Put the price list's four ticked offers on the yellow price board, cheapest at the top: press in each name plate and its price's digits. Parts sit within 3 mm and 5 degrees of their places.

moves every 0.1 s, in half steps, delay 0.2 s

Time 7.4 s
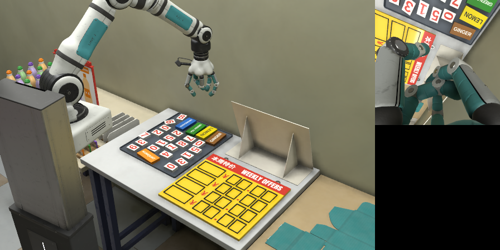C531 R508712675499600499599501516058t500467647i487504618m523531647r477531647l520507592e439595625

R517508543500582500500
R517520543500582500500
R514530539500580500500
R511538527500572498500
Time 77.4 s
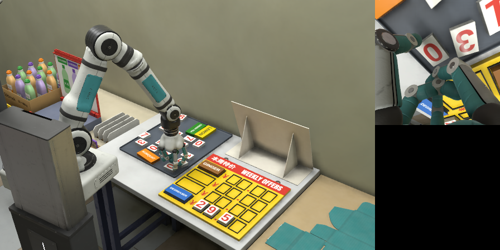C531 R475777640499600500577500436053t500451647i486504618m516522647r484522647l520507591e426631611

R498524498
R498522498
R500514498
hold
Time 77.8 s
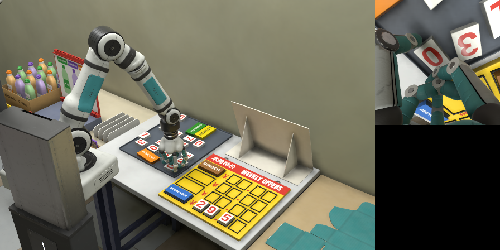C531 R475782640500600500577500436053t500451647i486504618m516522647r484522647l520507591e429633612

hold
hold
Rt500504500m496495500r504494500
hold
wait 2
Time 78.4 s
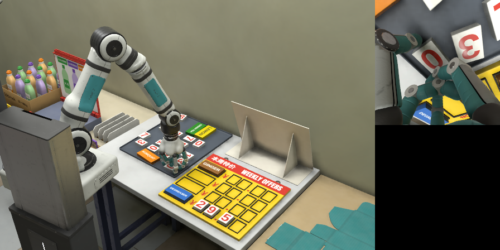C531 R475783640500600500577500436049t500453647i486504618m515520647r485520647l520507591e429633613

Rt500504499m499498499r502497499
Rt500506498m498497499r503496498
Rt500508497m497496498r503496497
Rt500509497m497495498r503495497
Rt500510497m497494497r503494496
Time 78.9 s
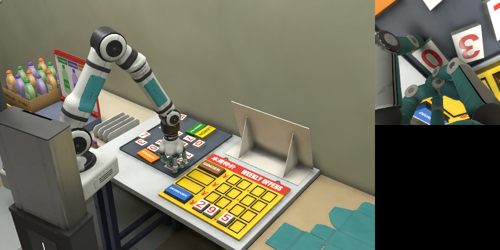C531 R475783640500600500577500436043t500455646i486504618m512518647r488517647l520507591e429633613

Rt500510498m497493496r503493496
hold
hold
R501470494500496500500
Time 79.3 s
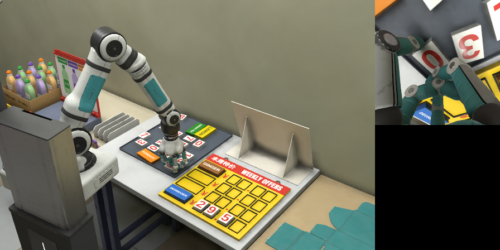C531 R475783640500600500577500436041t500456646i486504618m512517647r488517646l520507591e429633613

R508446485500492500500
R531450454500482500500
R555472426500470500500
R569488406500458500500
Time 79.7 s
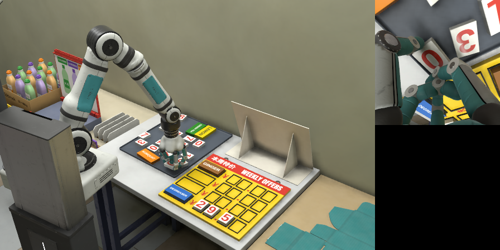C531 R476776638501600500580500440041t500456646i486504618m512517646r488517646l520507591e425630608

R574496400500452500500
R575498396500446500500
R575500396500442498500
R576500398502440498500
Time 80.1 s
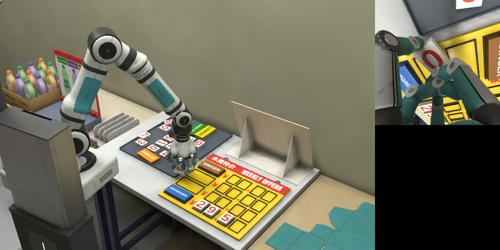C531 R491774618500600501595501468041t500456646i486504618m512517646r488517646l520507591e431631599

R574500398500440498500
R575500396500438496500
R575500396500438496500
R576500398500440498500
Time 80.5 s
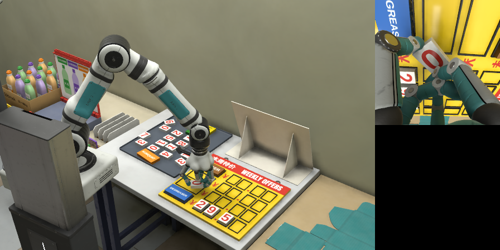C531 R507774596500600503599500511041t500456646i486504618m512517646r488517646l520507591e440636590

R574500400500444498500
R570498402500448496500
R567498407500454496500
R558502419500462498500
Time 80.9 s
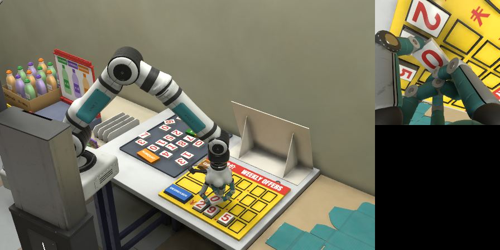C531 R523774574500600504586498552041t500456646i486504618m512517646r488517646l520507591e449644580

R547506433498470498500
R535512450498480498500
R523518467500486498500
R510514485
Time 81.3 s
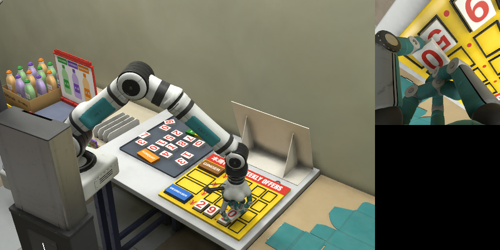C531 R535775557500600504569497572041t500456646i486504618m512517646r488517646l520507591e456652573

hold
hold
hold
hold
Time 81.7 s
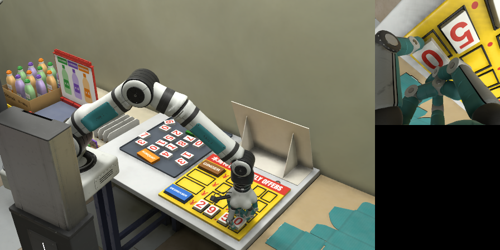C531 R537777554500600504566497575041t500456646i486504618m512517646r488517646l520507591e457654572

hold
hold
R496496502
hold
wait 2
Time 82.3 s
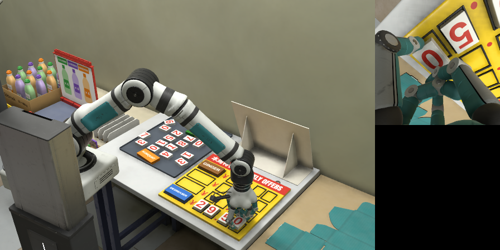C531 R537777554500600504566497575041t500456646i486504618m512517646r488517646l520507591e457654572

R498506500496500500500
R498512502494498499500
R496514502
R498510500
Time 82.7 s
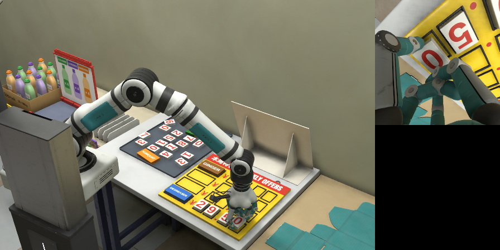C531 R537778554500600502566498575041t500456646i486504618m512517646r488517646l520507591e458654573

R498506500
R498502500
Rt500500501m501500501r499499501
Rm501500502r498499502
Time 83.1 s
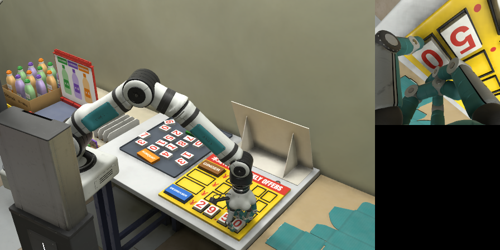C531 R537780554501600501565498576041t500455646i486504618m511516646r489517646l520507591e458655573

Rt500495500m505506501r494506501
Rt500494499m507510500r492510500
Rt500493498m507509499r493509499
Rt500498499m504505499r497505499
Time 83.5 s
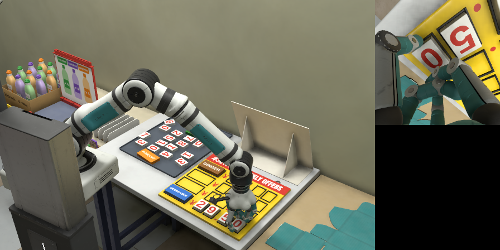C531 R537780554501600501565498576046t500452647i486504618m513518647r487518647l520507591e458655573

Rt500502500m501501500r500502500
Rt500504501m498499501r503499501
Rm496496501r505497501
Rm494494501r507495501
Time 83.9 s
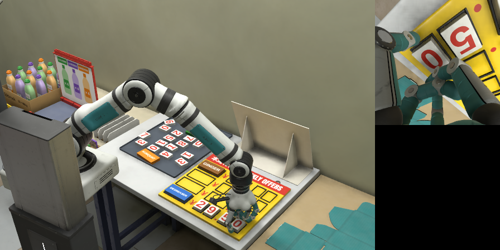C531 R537781554501600501565498576057t500449646i486504618m517524646r483524646l520507591e458655573

Rr506494501
Rm499499500r501498500
Rm502502500r497501500
hold
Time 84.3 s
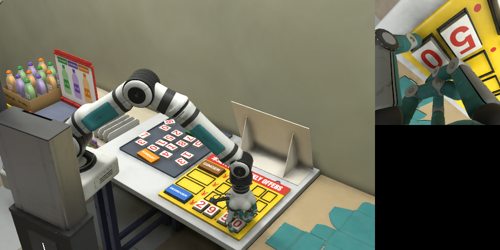C531 R537781554501600501565498576047t500451647i486504618m512519647r489519647l520507591e458655573

Rr497502500
R498494500m502501500r498501500
R498474500496500502500
R496456496493500507500
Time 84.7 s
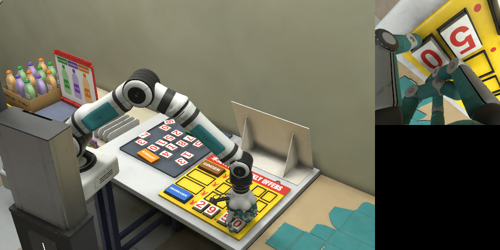C531 R537781554501600501565498576051t500451647i486504618m515521647r486521647l520507591e458655573

R480464478493500507500
R464490460493500507500
R468512467
R487526487
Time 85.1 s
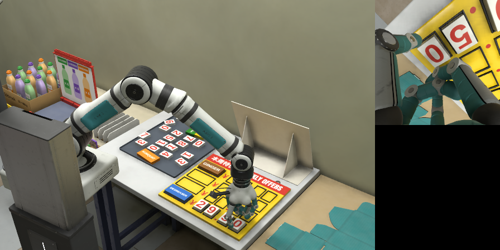C531 R534775551497600497565504575052t500451647i486504618m516521647r485521647l520507591e455652573

R498538498
R498542500r499501500
R494542501m500505503r497505503
R492532499m498510505r494509506
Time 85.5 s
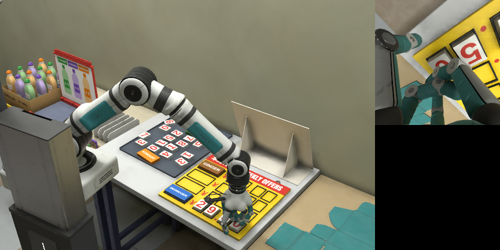C531 R532778548497600496565505576047t500451647i486504618m516517644r487517644l520507591e457653571

R492502497m495511505r495512506
R492474497m493513505r496514506
R498472500m495514504r495514506
R498480502m502502501r498504502
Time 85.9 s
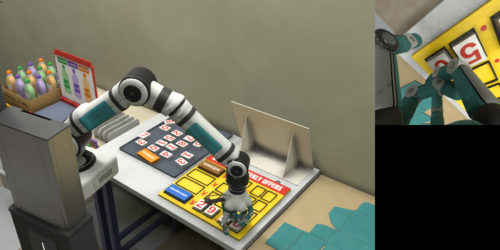C531 R531777548497600497565505575052t500451647i486504618m513523647r485522647l520507591e455652571

Rm505495499r501495499
Rm506491498r503491497
R496498504500502500500r503492497
R484496524500506500500
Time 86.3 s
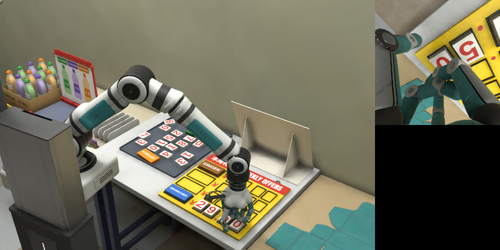C531 R531774548496600496565506575059t500451647i486504618m513526648r482528649l520507591e455651572

R469496550500512498500
R453494573500518498500
R443496588500524498500
R438498597500530498500
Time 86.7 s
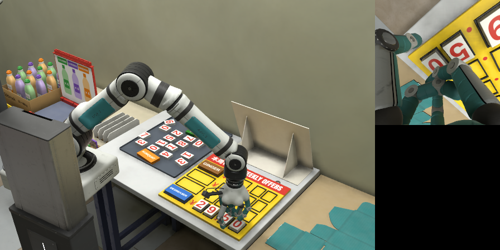C531 R527774555496600496570506571053t500451647i486504618m516522647r484522647l520507591e451646576

R434498603500534498500
R433498606500536498500
R433498606502538498500
R432498604502542498500
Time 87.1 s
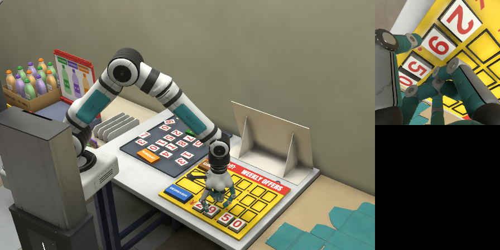C531 R514774577497600496584505553053t500451647i486504618m516522647r484522647l520507591e443638586

R432498604502544500500
R433498606502544500500
R435498605502544498500
R435498605502544498500
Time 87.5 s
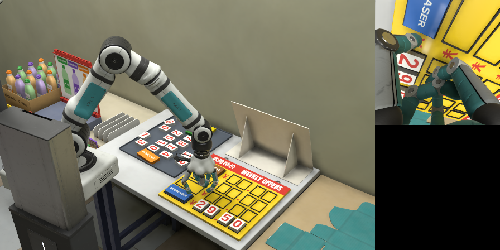C531 R500774599497600497597503525053t500451647i486504618m516522647r484522647l520507591e435633595

R433498606502546498500
R433498606502546500500
R434498603502544500500
R434498603502542498500
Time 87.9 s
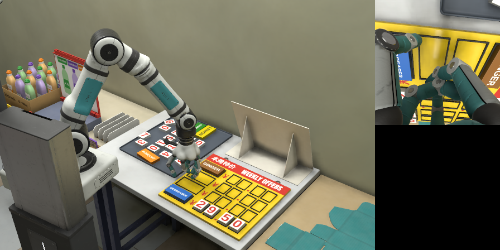C531 R486773622499600497600501492053t500451647i486504618m516522647r484522647l520507591e427630604

R435498605504542498500
R435498607504540500500
R435498605502538500500
R438498601502534500500
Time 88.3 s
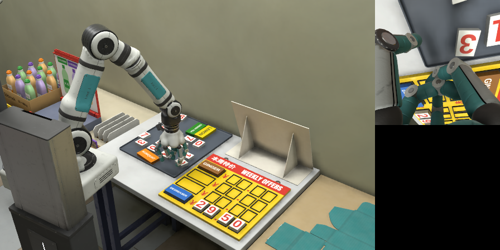C531 R471773648500600499591500459053t500451647i486504618m516522647r484522647l520507591e421630612

R442498595504530500500
R449500584504524502500
R457504571502520502500
R471516547502514500500
